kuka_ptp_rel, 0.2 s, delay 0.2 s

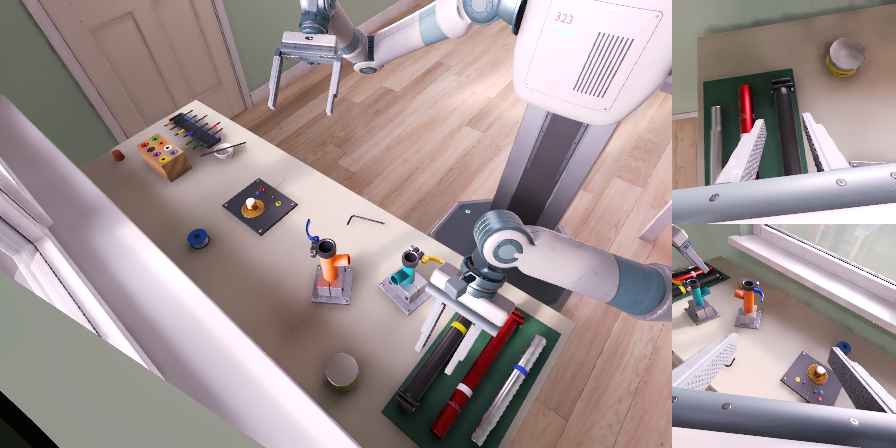R joints -3 53 40 128 -96 82 -12, 508 -458 275, 74 39 -55, 50 -86 6, 128. L joints 61 21 -62 96 -143 94 59, 732 83 88, 48 0 -88, 0 -100 0, 52. Torso joints 640. Camera 994 148 786, -42 -46 -78, -67 74 -8

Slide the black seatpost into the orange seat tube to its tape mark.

R: PTP_REL {A1 0.02, A2 0.02, A3 -0.06, A4 -0.04, A5 -0.01, A6 -0.02, A7 0.00}
L: PTP_REL {A1 -0.80, A2 -0.80, A3 -0.72, A4 -3.82, A5 -1.14, A6 -3.31, A7 -1.34}
